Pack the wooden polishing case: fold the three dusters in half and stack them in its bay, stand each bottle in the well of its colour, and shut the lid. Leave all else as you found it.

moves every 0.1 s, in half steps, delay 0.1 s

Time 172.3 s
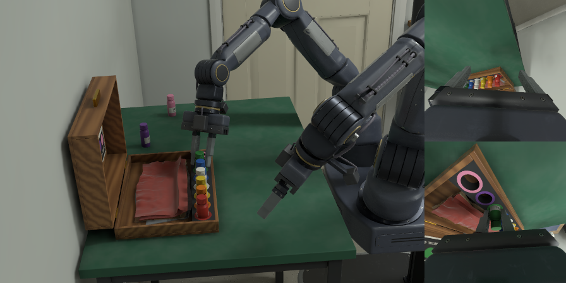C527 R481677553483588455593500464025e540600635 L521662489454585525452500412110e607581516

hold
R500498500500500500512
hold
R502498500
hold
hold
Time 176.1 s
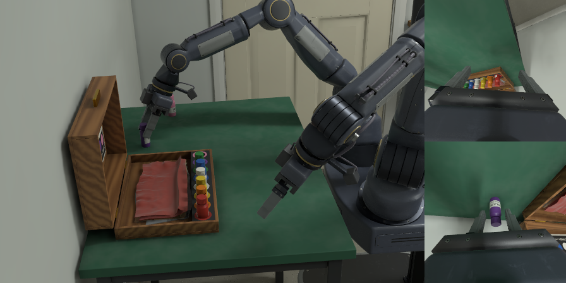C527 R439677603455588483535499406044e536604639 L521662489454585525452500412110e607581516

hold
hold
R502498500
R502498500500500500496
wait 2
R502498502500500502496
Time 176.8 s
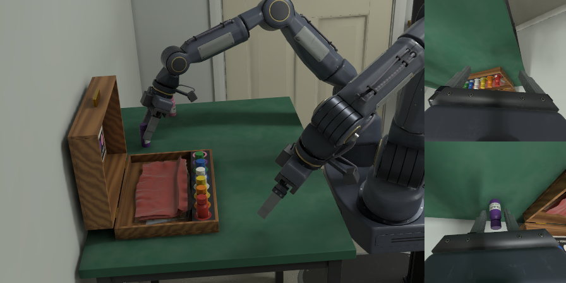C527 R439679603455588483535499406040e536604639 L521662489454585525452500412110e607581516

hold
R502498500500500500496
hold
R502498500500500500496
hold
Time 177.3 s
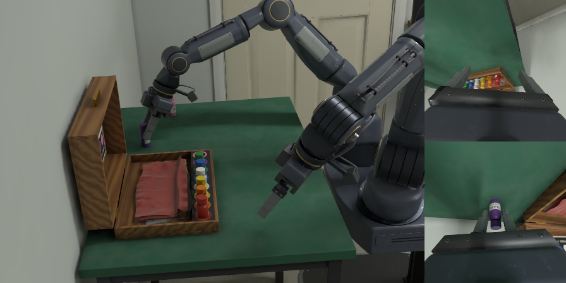C527 R439679603455588483535500406028e536604639 L521662489454585525452500412110e607581516

R502498502500500500496
hold
R500500500500500500496
hold
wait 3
R502484500
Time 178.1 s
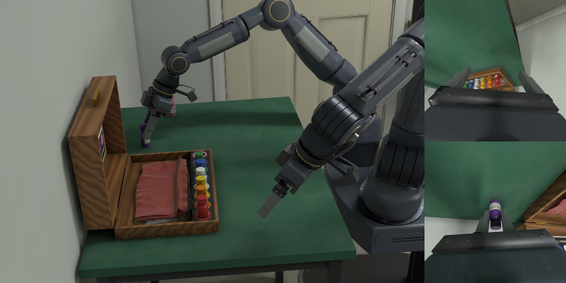C527 R439678603455588483535500406025e536604639 L521662489454585525452500412110e607581516

R502466500
R502448500
R506440500
R522442495500492500500
R541454488500484500500
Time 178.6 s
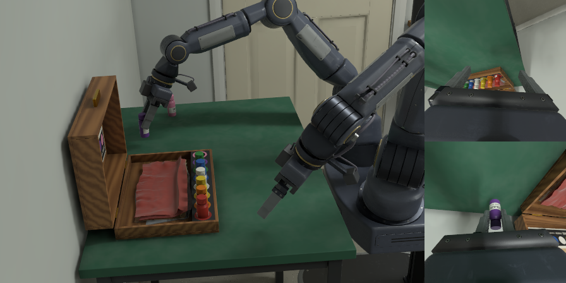C527 R439669603455588483535500406025e538602639 L521662489454585525452500412110e607581516

R559468483500476500500
R571480477500472500500
R569490471500470500500
R562496465500468500500
R554498461500468500500
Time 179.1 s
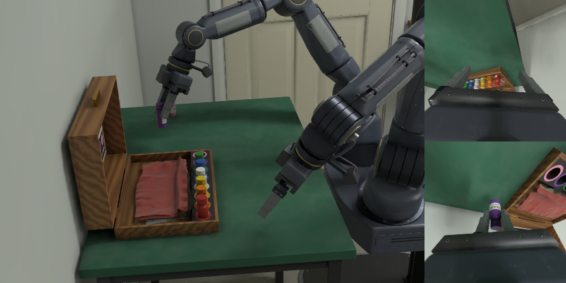C527 R455661597460588474554500416025e549595644 L521662489454585525452500412110e607581516

R548498456500468500500
R546500452500468500500
R547500448500468498500
R545500446500470498500
R543502446500470500500
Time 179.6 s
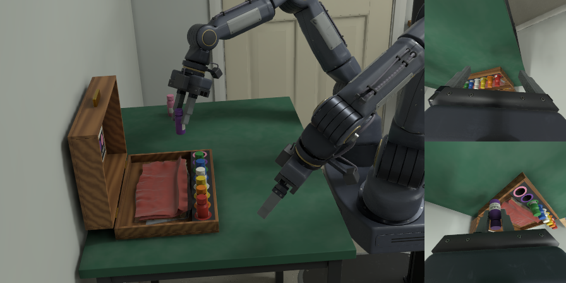C527 R468661585470588463577500436025e551594647 L521662489454585525452500412110e607581516

R541502442498468500500
R539502438498470500500
R533506440500476500500
R527512445500482500500
R516520461
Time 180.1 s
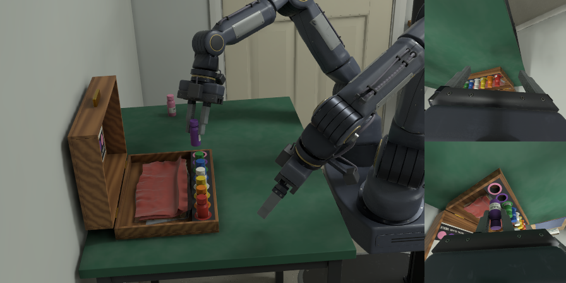C527 R478663569481588456591500459025e548595644 L521662489454585525452500412110e607581516

R507528476498496500500
R500528490
R500522496500500500500
R502510500
hold
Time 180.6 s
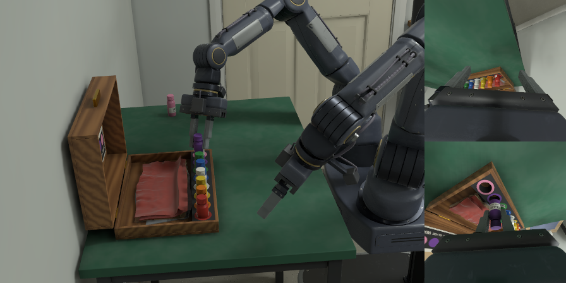C527 R480669562483588455593499464025e545597641 L521662489454585525452500412110e607581516

hold
R502500502
R502502502
R502506502
R502508502
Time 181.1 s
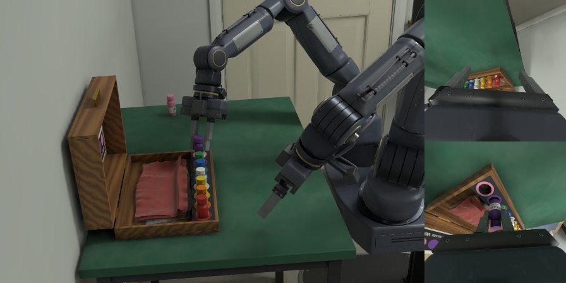C527 R480670562483588455593500464025e545597641 L521662489454585525452500412110e607581516

R502508502
R502508502
R502506502
R502504502
hold
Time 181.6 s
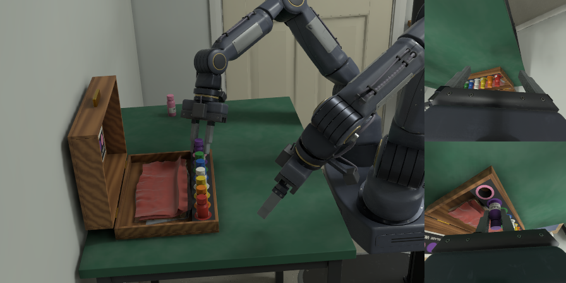C527 R480673562483588455593500464025e544597641 L521662489454585525452500412110e607581516

hold
hold
R502502500
R502504500
R500508500
R500508502
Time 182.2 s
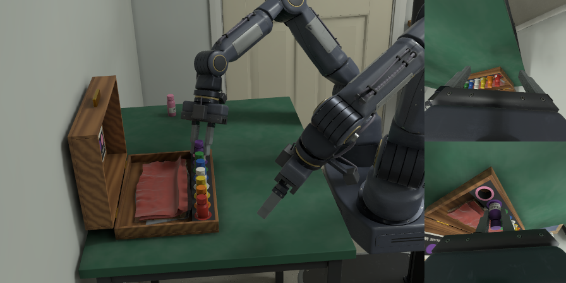C527 R480674562483588455593500464025e544598641 L521662489454585525452500412110e607581516

R502510502
R502508502
R502506500
R502504500
hold
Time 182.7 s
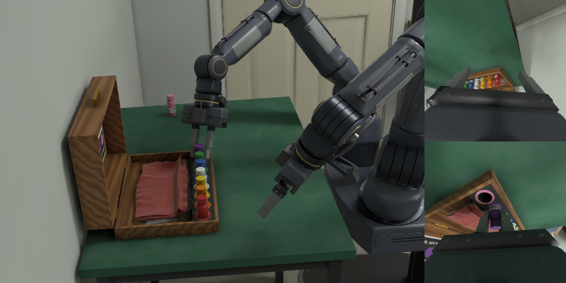C527 R480676562483588455593500464025e543598641 L521662489454585525452500412110e607581516

R502500502
hold
hold
R502498500500500500512
hold
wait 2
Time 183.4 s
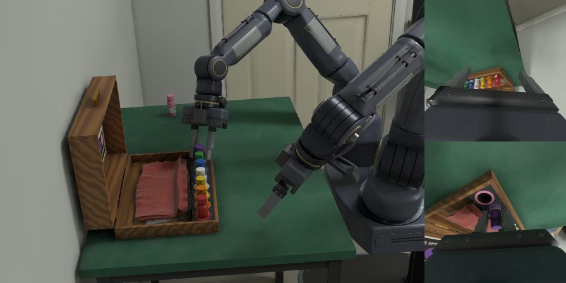C527 R480677562483588455593500464036e543598641 L521662489454585525452500412110e607581516

hold
hold
hold
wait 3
R504484504
R506470506500500500503
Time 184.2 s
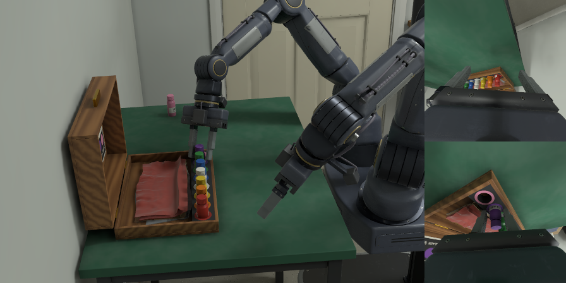C527 R480677562483588455593500464037e543598641 L521662489454585525452500412110e607581516

R506456508
R503452516500500500504
R496458540500506502500
R489472564500510500500
R482482579500516500500
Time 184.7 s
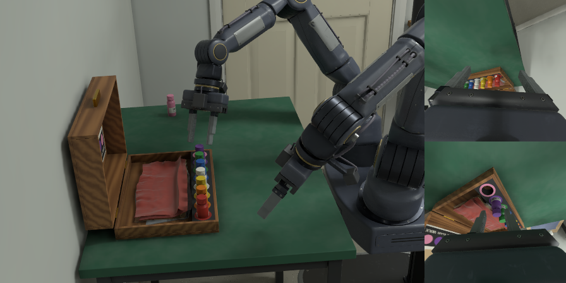C527 R480666567482588456593500462041e548595644 L521662489454585525452500412110e607581516

R476486591500520500500
R476492593500522500500
R476494591500522500503
R476494591500522500500
R476496591500520500500
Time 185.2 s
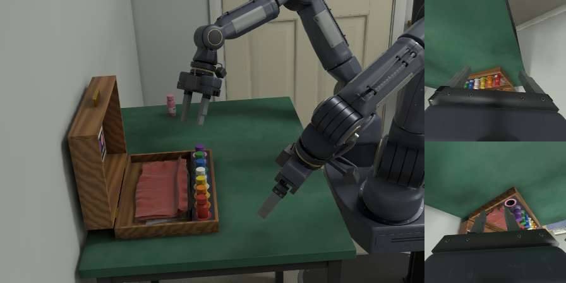C527 R474663591474588459584500446041e555593652 L521662489454585525452500412110e607581516

R474498591500520500500
R474496593500522500500
R474496591502520500500
R476498587502518500500
R476500587500518500500
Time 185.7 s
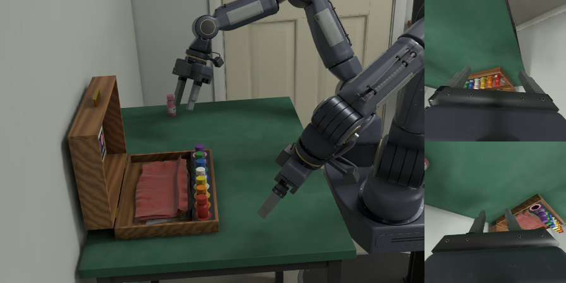C527 R466663616467588465572500431044e559593658 L521662489454585525452500412110e607581516

R476502589500518500500
R474502585500516500500
R474504587500516500500
R474506587500518500500
R476506579500516502500
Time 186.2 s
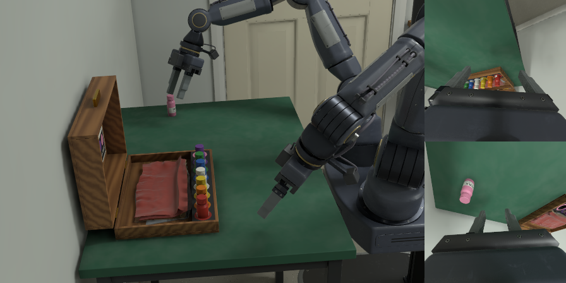C527 R459663640462588471560499420044e558596662 L521662489454585525452500412110e607581516

R481514561502512502500
R488522537502506500500
R495530518
R498536504
R500538498
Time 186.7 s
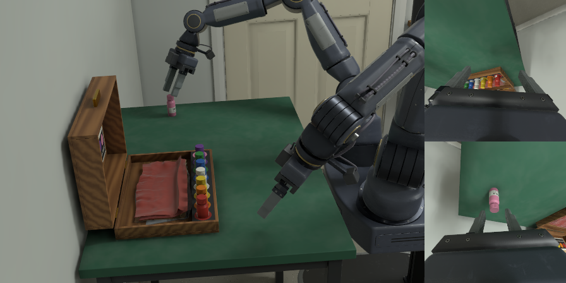C527 R454669654460588475553500415044e555599665 L521662489454585525452500412110e607581516

R502536500
R502532500
R500524500
R502512500
hold
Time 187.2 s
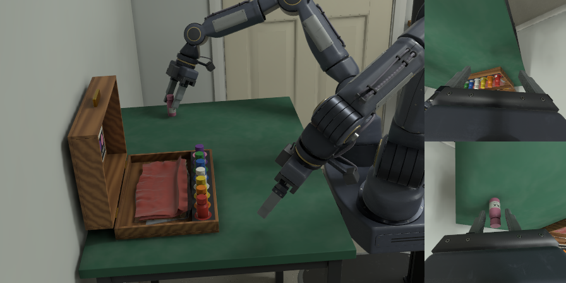C527 R454678654460588475553500415044e552601666 L521662489454585525452500412110e607581516

hold
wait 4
R500498498
hold
hold
hold
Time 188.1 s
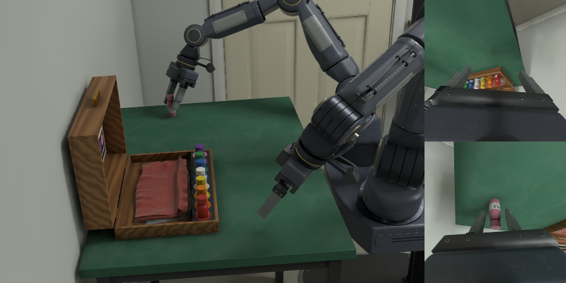C527 R454678654459588475553500415044e552601666 L521662489454585525452500412110e607581516

R502498500500500500496
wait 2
R502498500500500500496
hold
R502498500500500500496
hold
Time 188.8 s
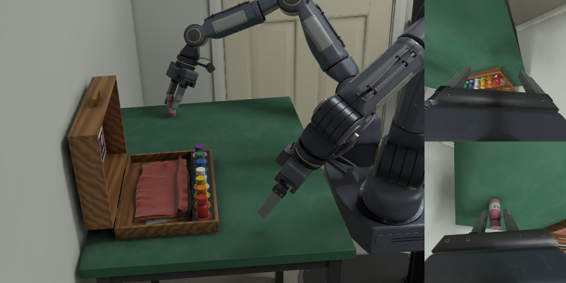C527 R454678654460588475553500415036e552601666 L521662489454585524452500412110e607581516

R502498498500500502496
hold
R502498500500500500496
hold
R500500500500500500496
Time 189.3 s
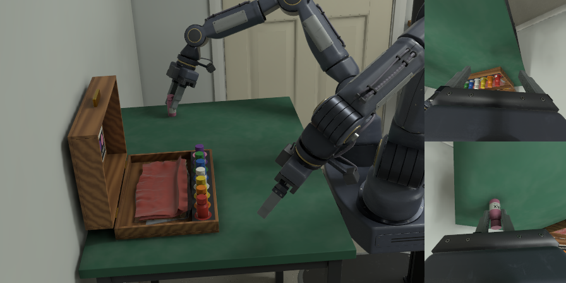C527 R454678654459588475553500415025e552601666 L521662489454585525452500412110e607581516

hold
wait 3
R502482500
R502464500
R502446500
R504440496
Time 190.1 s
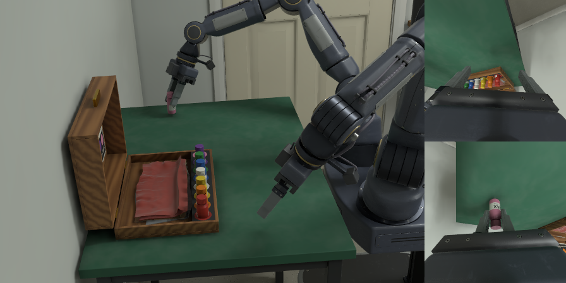C527 R454675654459588475553500415025e553600666 L521662489454585525452500412110e607581516

R511444477500494500500
R520456453500488500500
R529474433500484500500
R534484422498482500500
R534492418500480500500
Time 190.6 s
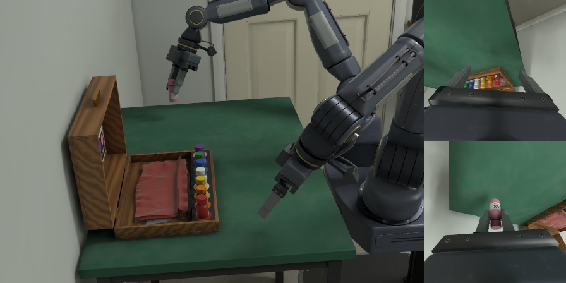C527 R458663644461588472559500419025e558596663 L521662489454585524452500412110e607581516

R532496415500478500500
R532498411500478500500e502496494
R530500415500480500500
R530500413500478500500
R528498413498478500500
